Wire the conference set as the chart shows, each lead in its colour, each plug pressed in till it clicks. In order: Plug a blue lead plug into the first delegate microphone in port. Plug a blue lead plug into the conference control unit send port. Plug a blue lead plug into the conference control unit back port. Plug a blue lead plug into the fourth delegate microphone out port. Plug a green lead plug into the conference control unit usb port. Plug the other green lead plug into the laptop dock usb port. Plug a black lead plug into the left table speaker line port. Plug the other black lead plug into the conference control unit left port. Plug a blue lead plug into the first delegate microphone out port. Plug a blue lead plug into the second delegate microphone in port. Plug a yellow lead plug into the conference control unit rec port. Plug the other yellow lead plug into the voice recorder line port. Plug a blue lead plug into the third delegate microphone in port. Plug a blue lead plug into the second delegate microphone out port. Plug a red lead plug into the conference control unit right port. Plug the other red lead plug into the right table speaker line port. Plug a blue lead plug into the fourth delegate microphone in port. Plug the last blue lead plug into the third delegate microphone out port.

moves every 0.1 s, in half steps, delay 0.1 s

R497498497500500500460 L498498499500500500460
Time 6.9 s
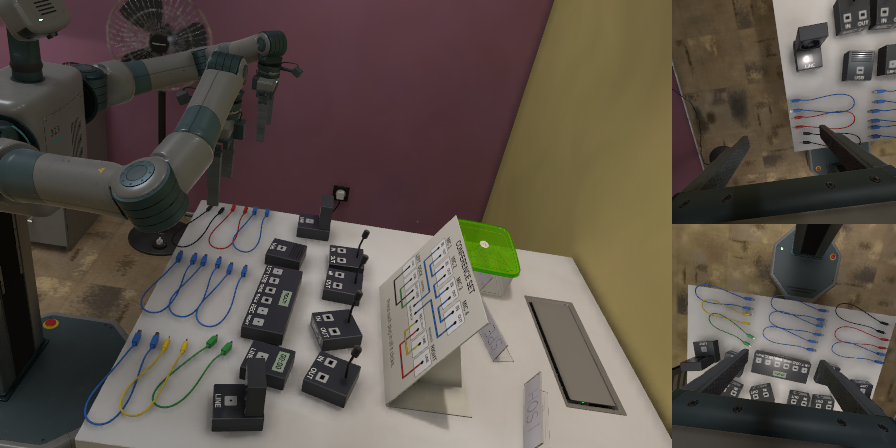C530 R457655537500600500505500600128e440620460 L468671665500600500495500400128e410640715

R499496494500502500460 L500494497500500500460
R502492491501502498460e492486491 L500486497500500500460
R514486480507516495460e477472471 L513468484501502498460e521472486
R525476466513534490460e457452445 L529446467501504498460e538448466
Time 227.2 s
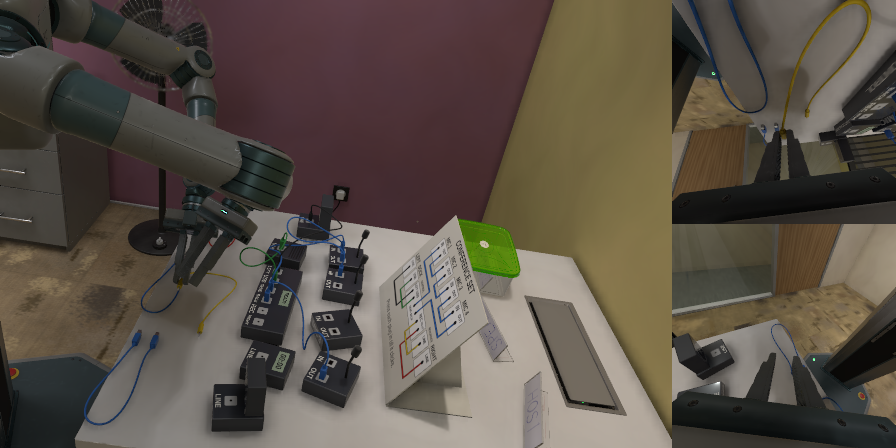C530 R449689498459568440417500556030e484604463 L439716528502563422600500503011e414622644

B503499565
B503499556
B502499546
L498498496501500498500 B502500534
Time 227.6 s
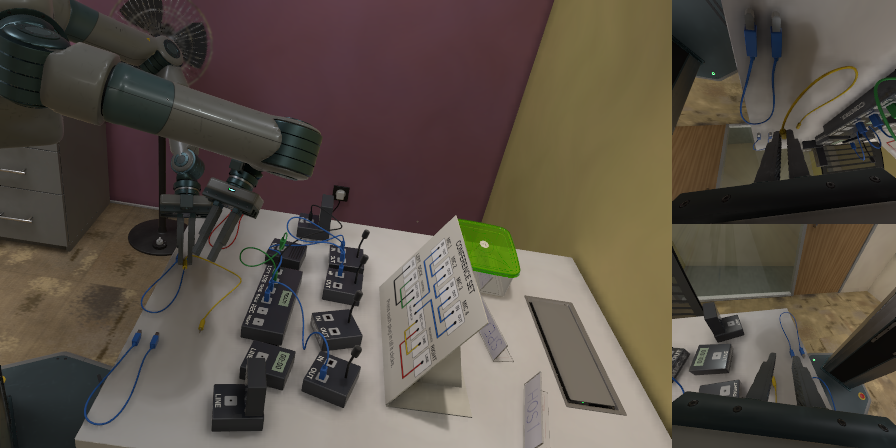C530 R453689519471568433408500539030e494604492 L437716547517563424597500522011e389622656

B501500520
hold
hold
hold
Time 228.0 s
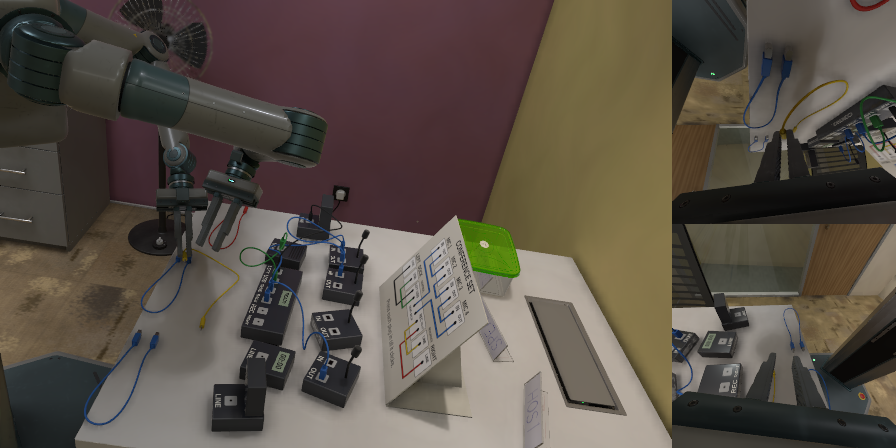C530 R453689527476568431405500533030e496604502 L435716553523563426596500529011e381622659

hold
hold
R500504500
R501516498 L500498500
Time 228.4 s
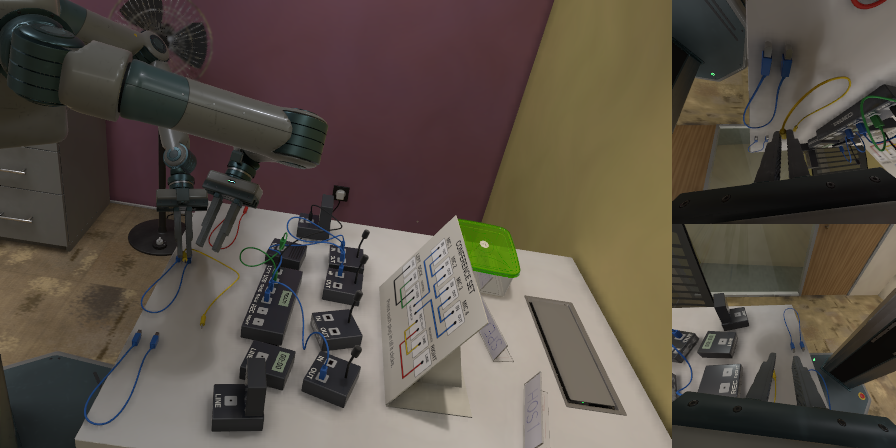C530 R453689526476568431406500533030e496604502 L435716553522563426596500529011e381622659

R505542497 L506498499
R509568495 L510500500
R511594493 L511500499
R511610493 L510500498
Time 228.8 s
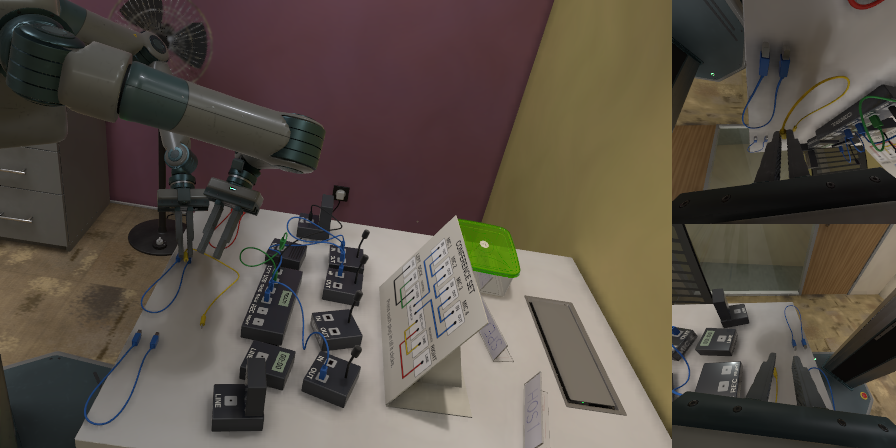C530 R455695526476568431406500533030e495607502 L436716553522563426596500529011e381623659

R509612495 L507498495
R508604494 L504498495
R504584495
R501562496 L500498497
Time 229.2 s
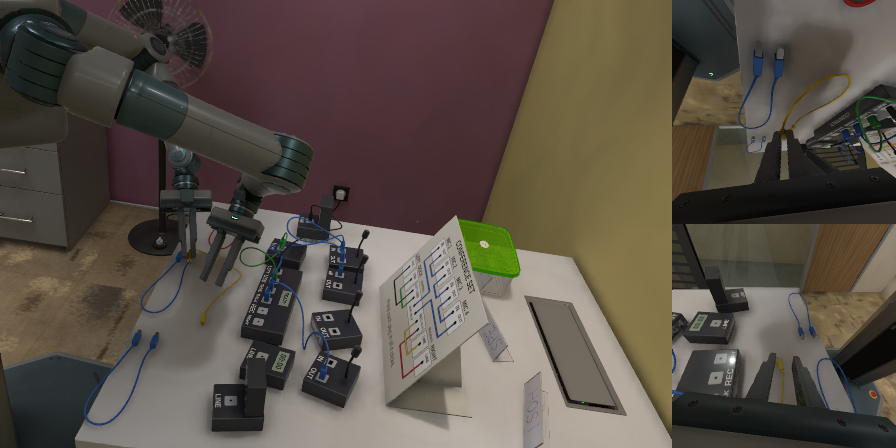C530 R457715525475568431406500533030e490619505 L438716553522563426596500529011e381623658

R498538499
R497520500
hold
R500502500
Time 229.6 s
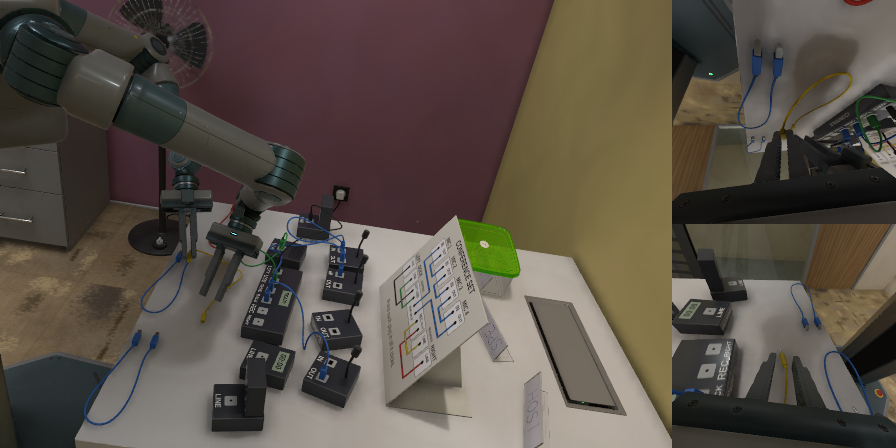C530 R457724525476568431406500533030e487625506 L438716553522563426596500529011e382623658

hold
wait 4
R495498493e502494504
R490500487501498498500e504494495
R486518479507494498500e503502487
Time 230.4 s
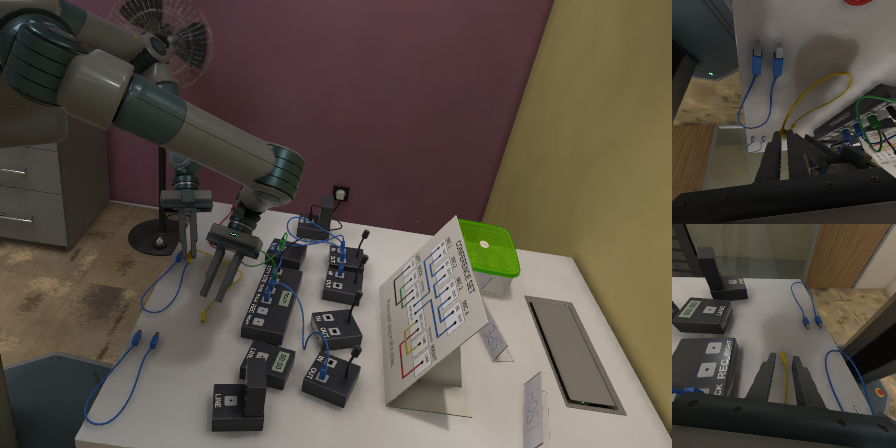C530 R457724524476568431406500533030e487625506 L438716553522563426596500529011e382623658

R486536473511490496500
R487546474511492496500
R490544481
R494532488504498498500
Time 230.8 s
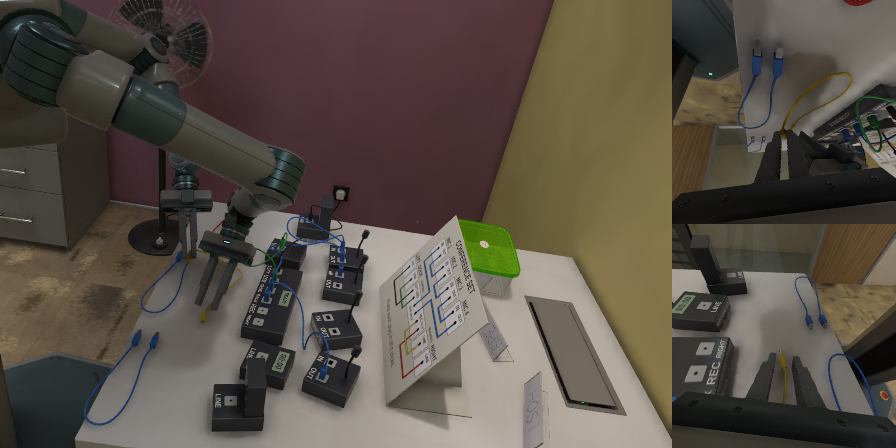C530 R455729520480572434404500529030e488626503 L438716553522563426596500529011e382623658

R498520493
hold
hold
hold
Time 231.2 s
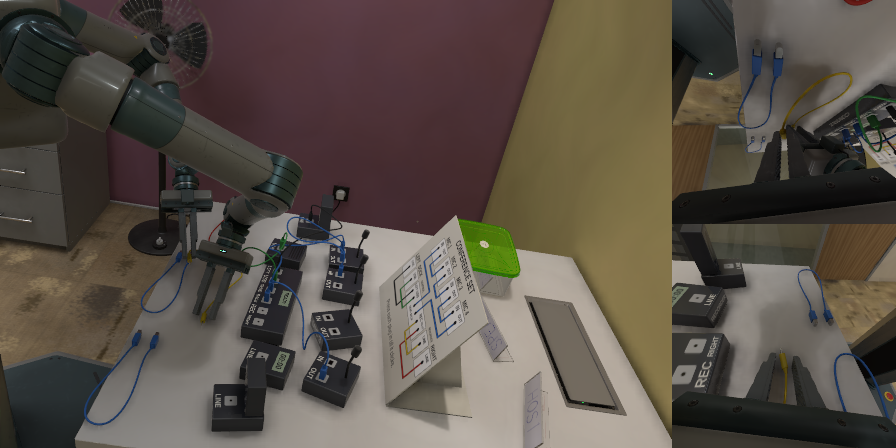C530 R454734519481573434404500528030e487628502 L438716553522563426596500529011e382623658

R497500500500500500470
hold
hold
hold
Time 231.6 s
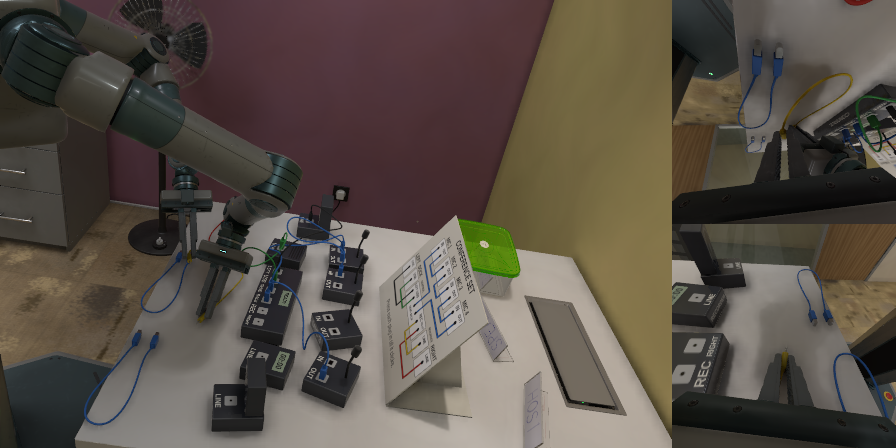C530 R454734519481573434404500528011e487628502 L438716553522563426596500529011e382623658

hold
hold
R498496499 L498494499
R498488499 L498486499
R501456498 L500458500
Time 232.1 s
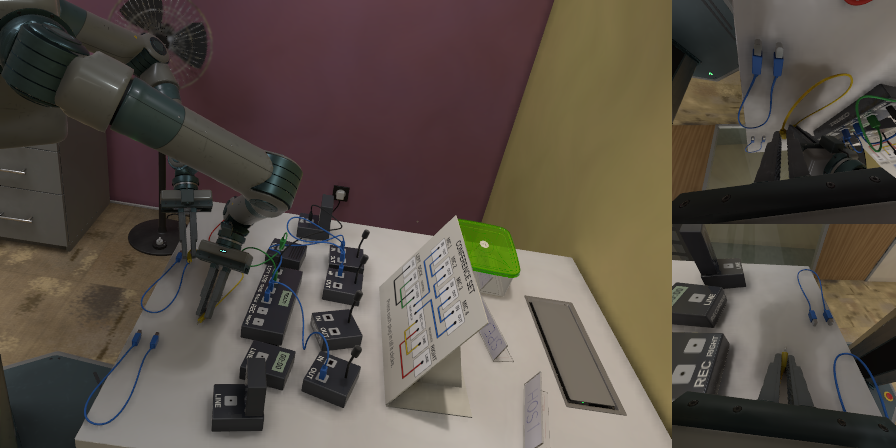C530 R454734519481573434404500528011e487628502 L438716553522563426596500529011e382623658

R506420499 L500428503
R513384503 L507394511500500500500
R522366505 L509374518
R534360509 L514360527500502500500
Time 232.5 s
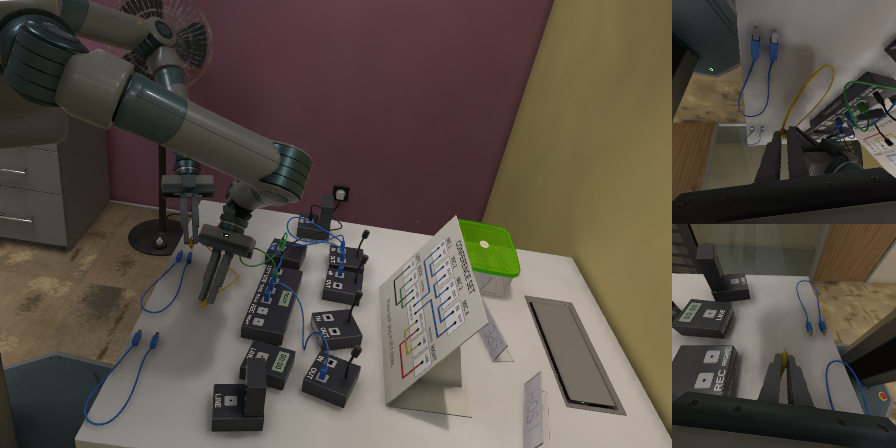C530 R456719519482574435404501528011e491621499 L439703554523563426596500529011e385612660

R541362513 L518356532501504496500
R552374519e525416492 L521358540506506489500e471404536
R559386525500500500500e519420495 L525360546510510482500e469398534
R569400536508500496500e516424493 L528364554517516473500
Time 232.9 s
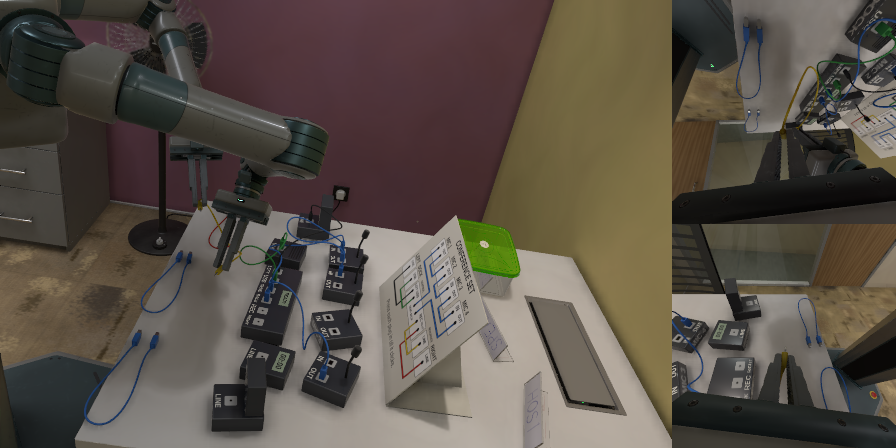C530 R464696522482574435404500528011e497605495 L443678561524564427596495527011e384592667

R576416543516500493500e514432483 L530368561521520465500
R578436550526500490500e512438476 L530384561526524462500
R572456551530500488500e508456471 L529402560527522460500
R554472541526500487500e506468474 L520434542522518469500
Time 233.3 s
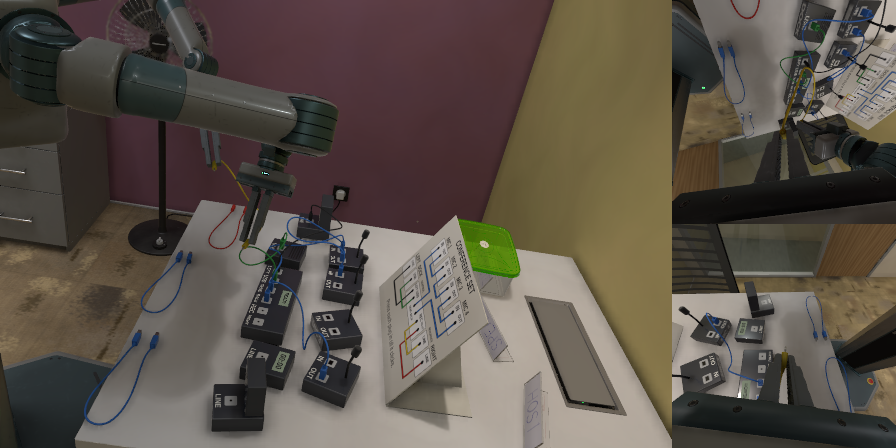C530 R477682530484581444404501528011e499593492 L449656572529568433595473513011e378573672

R534486525518500491500 L513460526514512480500
L504484511508506491500
R505498504
hold
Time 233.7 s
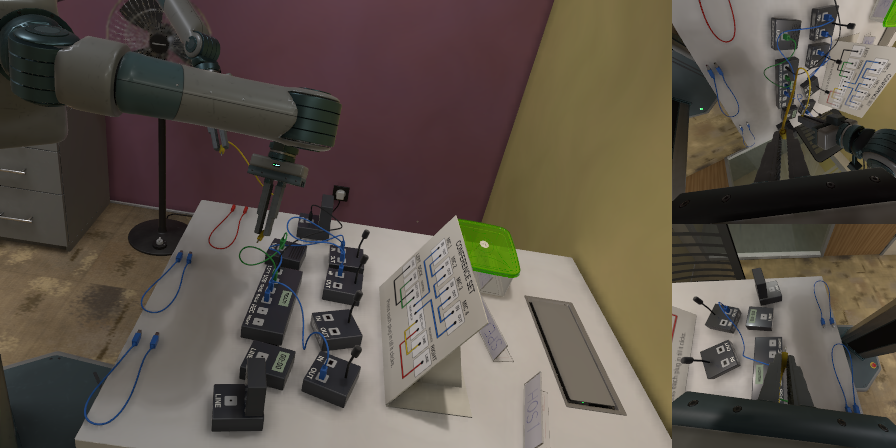C530 R484680534488587452404503528011e500588488 L451649577533570436592460503011e374566673

hold
hold
hold
B497502494
B492504482
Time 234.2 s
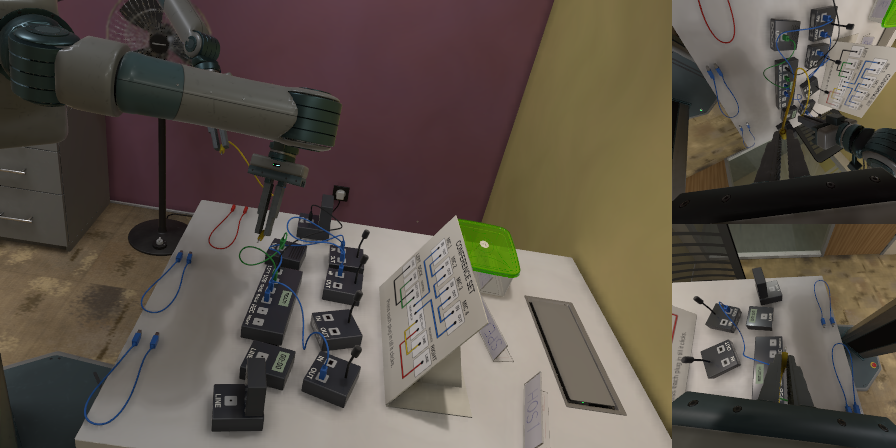C530 R484680534488587453404503528011e500588488 L451649576533570437592460503011e374565673

B486508469
B480511457
B475514446
B471516438
